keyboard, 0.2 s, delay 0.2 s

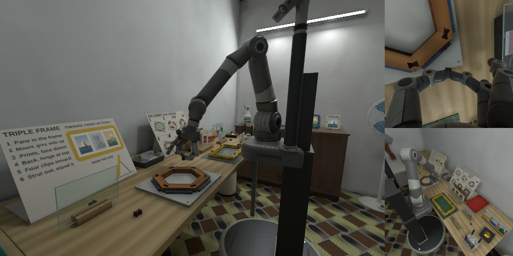R -42 302 900, -25 97 -2, -69 -17 70, 5, tips 0 -17 158, 30 96 176, 0 11 161, -30 95 177. Base. Camera 361, 0 16 99, 100 0 0

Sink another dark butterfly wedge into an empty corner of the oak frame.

> a17 r2 s19 e5 l5 x5
